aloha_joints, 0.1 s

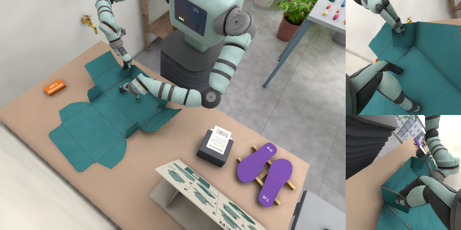R joints 46 61 -46 122 103 -74 -10, 388 -140 880, 8 -7 -99, 0 100 -7, 0, tips 14 34 105, 18 43 106, 6 44 106. L joints 57 29 -57 89 86 -65 -3, 464 -29 813, 1 -2 -100, -17 98 -2, 81, tips 12 8 103, 18 -89 104, 2 -92 105. Torso joints 236. Base. Camera 785 511 1645, -41 -32 -86, -69 72 6
[0.998, 0.500, -1.004, 1.558, 1.502, -1.137, -0.049, 1.00, 0.012, 0.008, 0.103, 0.018, -0.089, 0.104, 0.002, -0.092, 0.105, 0.806, 1.069, -0.806, 2.124, 1.794, -1.300, -0.183, 0.00, 0.014, 0.034, 0.105, 0.018, 0.043, 0.106, 0.006, 0.044, 0.106, 0.236, 0.000, 0.000, 0.000]

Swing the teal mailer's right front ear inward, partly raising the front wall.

[1.000, 0.480, -1.020, 1.517, 1.508, -1.147, -0.060, 1.00, 0.014, 0.006, 0.103, 0.017, -0.089, 0.104, 0.004, -0.091, 0.107, 0.819, 1.020, -0.797, 2.024, 1.810, -1.321, -0.244, 0.00, 0.016, 0.067, 0.086, 0.015, 0.022, 0.094, 0.004, 0.033, 0.099, 0.236, 0.000, 0.000, 0.000]
